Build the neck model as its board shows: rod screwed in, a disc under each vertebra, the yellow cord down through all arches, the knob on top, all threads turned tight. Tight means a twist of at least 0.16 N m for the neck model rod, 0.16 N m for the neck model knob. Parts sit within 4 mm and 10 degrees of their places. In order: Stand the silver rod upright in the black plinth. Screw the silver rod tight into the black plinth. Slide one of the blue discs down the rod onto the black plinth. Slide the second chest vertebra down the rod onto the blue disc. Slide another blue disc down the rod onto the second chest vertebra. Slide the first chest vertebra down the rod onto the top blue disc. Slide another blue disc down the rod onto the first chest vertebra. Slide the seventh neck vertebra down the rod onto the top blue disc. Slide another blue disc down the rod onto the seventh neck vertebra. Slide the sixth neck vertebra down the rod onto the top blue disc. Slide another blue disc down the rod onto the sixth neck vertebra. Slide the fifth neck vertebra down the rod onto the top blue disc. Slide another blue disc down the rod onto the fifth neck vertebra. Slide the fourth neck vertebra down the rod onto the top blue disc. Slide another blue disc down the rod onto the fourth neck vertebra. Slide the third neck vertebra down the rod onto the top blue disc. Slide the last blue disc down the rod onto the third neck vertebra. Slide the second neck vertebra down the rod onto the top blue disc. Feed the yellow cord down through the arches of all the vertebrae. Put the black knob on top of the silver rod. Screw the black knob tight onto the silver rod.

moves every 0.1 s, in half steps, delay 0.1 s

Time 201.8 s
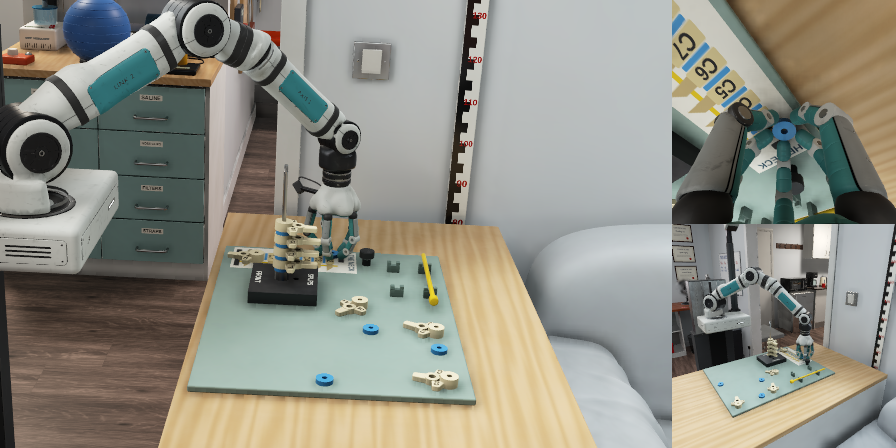C521 R507696729500600500600500501027t500478646i523493646m512518647r487517647l480494647e440573679

Rt500499500i496501500m500499500r502498500l501500500
Ri496501500r500500499
Rt500502499i499500499m498497498r502497498l504501498
hold
Rr502497499
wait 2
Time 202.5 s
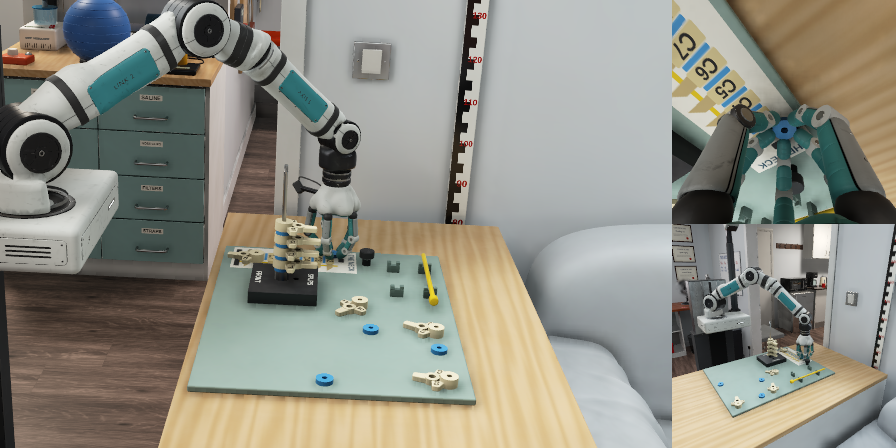C521 R507696729500600500600500501025t500479647i520493646m512516647r488516647l482494647e440573679

R498484498
R498464498l503501499
R496434494
R492410488
R484394472
R477388454
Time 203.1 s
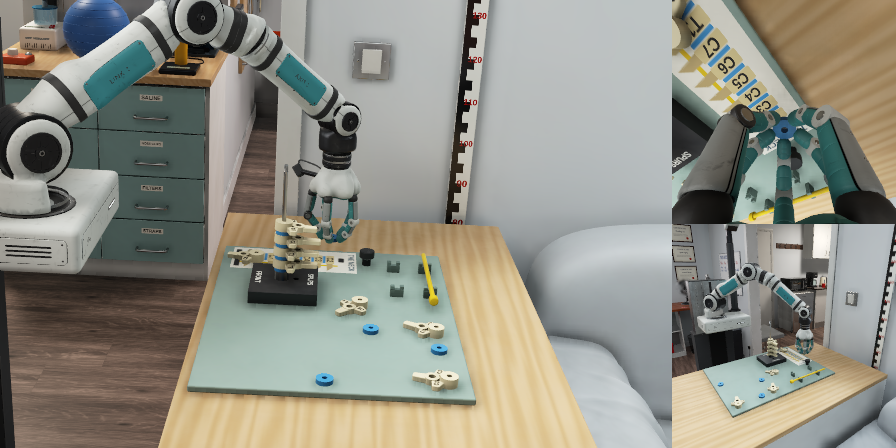C521 R506680727500600500600500501025t500479647i520493646m512516647r488516647l482494647e434562674

R473386444
R469386442
R467388440
R467392436
R463398429
